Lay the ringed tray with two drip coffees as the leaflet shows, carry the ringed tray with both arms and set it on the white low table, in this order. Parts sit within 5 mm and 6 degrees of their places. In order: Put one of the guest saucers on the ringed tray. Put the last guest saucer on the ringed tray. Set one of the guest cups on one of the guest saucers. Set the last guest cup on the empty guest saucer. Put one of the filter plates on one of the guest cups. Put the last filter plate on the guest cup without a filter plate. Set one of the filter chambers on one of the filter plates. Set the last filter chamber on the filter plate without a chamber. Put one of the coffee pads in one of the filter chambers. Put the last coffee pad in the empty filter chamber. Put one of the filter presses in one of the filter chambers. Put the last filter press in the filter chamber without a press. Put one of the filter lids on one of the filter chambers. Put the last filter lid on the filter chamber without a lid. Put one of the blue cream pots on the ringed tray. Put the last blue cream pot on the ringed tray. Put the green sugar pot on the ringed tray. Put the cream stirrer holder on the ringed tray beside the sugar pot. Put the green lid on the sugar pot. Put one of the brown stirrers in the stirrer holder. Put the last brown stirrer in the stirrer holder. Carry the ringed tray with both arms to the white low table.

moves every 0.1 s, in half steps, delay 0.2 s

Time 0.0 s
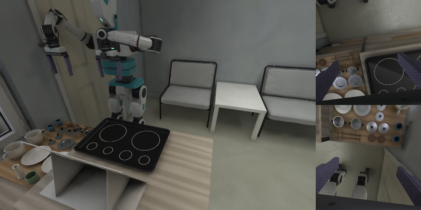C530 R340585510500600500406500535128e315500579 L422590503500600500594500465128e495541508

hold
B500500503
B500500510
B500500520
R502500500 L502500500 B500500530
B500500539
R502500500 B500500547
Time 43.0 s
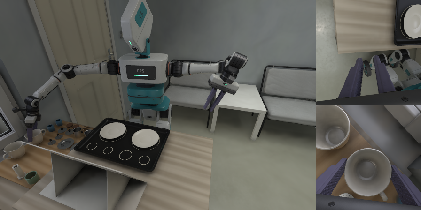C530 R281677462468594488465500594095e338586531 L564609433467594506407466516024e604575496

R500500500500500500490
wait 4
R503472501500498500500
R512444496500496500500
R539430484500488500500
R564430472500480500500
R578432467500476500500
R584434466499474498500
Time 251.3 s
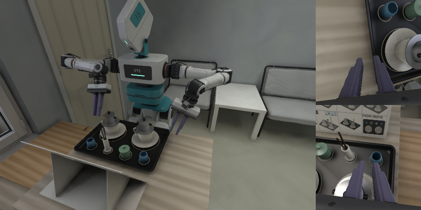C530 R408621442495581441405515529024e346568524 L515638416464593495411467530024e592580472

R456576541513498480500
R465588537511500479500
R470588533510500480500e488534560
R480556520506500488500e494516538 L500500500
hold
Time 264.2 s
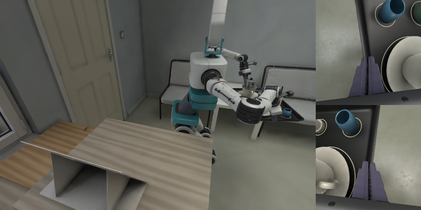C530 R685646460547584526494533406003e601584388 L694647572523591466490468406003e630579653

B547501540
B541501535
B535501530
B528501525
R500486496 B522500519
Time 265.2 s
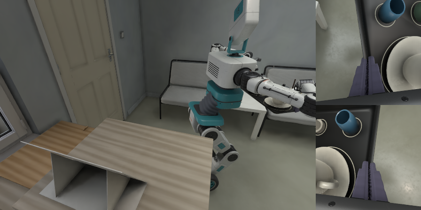C530 R728646482541584535512533406003e659584395 L715647594529591471508467406003e637579661

L502488502
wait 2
R498494498500500500500 L498492500500500500500 E494502
E475507
E446515
E414524
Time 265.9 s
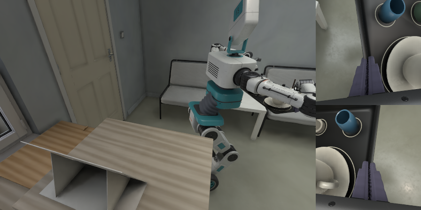C530 R727647481540585534512532406003e659584395 L714648593528592472509468406003e638579661

E385531
E363537
L501488502 E350541
E347542
E353541
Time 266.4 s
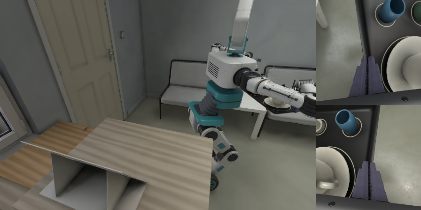C530 R727647481540585534512532406003e659584395 L714648593528592472509468406003e638579661

E369536
E394529
E425521
hold
hold
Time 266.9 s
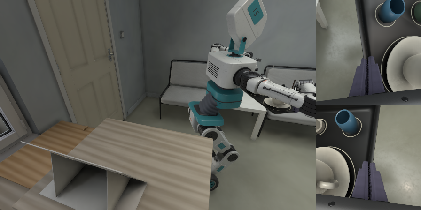C530 R727647482540585534512532406003e659584395 L714648593528592472509468406003e638579661

hold
hold
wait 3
B501500501
B506500505
R502488500 B516500513
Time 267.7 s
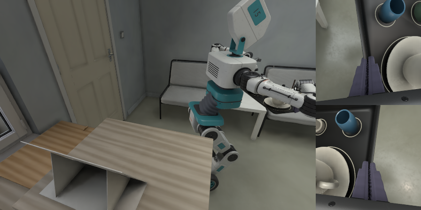C530 R727647482540585534512532406003e659584395 L714648593528592472509468406003e638579661

L504490502 B527501522
B537501530
B545501536
B552502542
L502488502 B557503547
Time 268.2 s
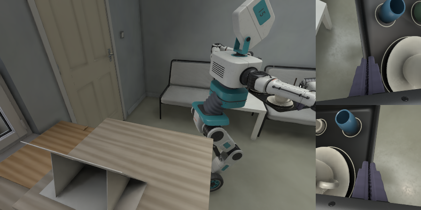C530 R743647493538585537519532407003e687584403 L722648603530592474516468407003e641579665

R503488503 L501490504 B562503550
B565503553
B566503554
L501488503 B565503553
B563503551
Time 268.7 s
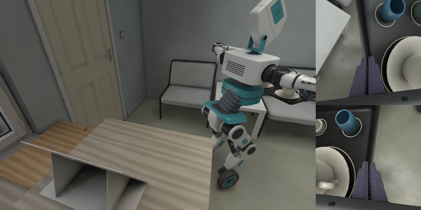C530 R780647526530585544536532413003e743584428 L738648630535592480534468411003e647579676

B559503549
B554503545
B548502540
B541501533
B532501526
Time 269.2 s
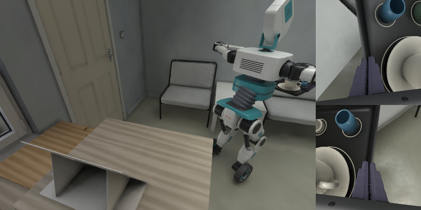C530 R809647565521585548552532421003e790584460 L748648659538592487550468419003e650579686

B522500518
R500486497 L501486498 B512500510
L501486498 B504500505
B503500511
B508500524
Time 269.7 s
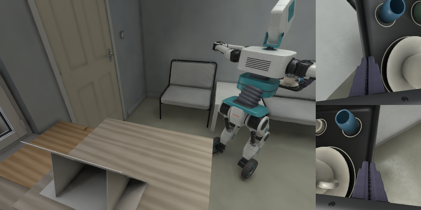C530 R819647581517585550558532425003e804584473 L751648671538592490555468423003e651579690

B514500538
L499492504 B519501549
R499492502 B523501559
B525501566
B526502570
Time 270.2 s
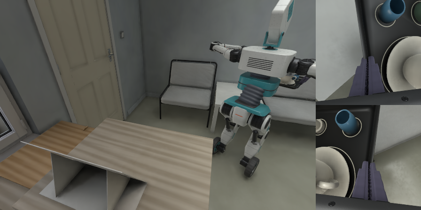C530 R820646602511585552567532433003e822584496 L741647682540592495565468431003e637579687

B527502572
B527502572
L497492499 B525502569
B523501563
B520501555
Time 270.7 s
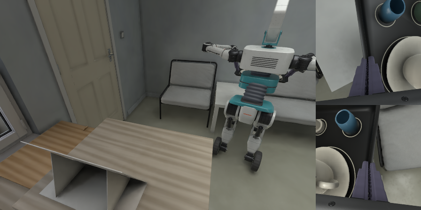C530 R814646645496585553583532454003e845584543 L717647700540592506581468451003e615579676

L501492497 B517501545
B512500534
B507500521
R502492495
R502492495 L501492497
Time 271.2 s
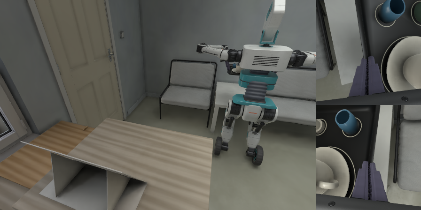C530 R804646671487585552590532470003e852584572 L698647708538592513589468466003e604579668

hold
hold
hold
R501494502 L499494504
R503498508503500501500 L500498513501500496500
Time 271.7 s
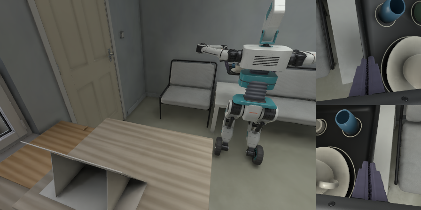C530 R804646671487585552590532470003e852584572 L698647708538591513589468467003e604579668

R500510519499500503500 L499508522497500497500
R499522526495500504500 L494520525494498500500
R497534535493498505500 L492532532492498501500
R496544537493498505500 L491542535490498501500
R496552537492500503500 L491552535490498501500
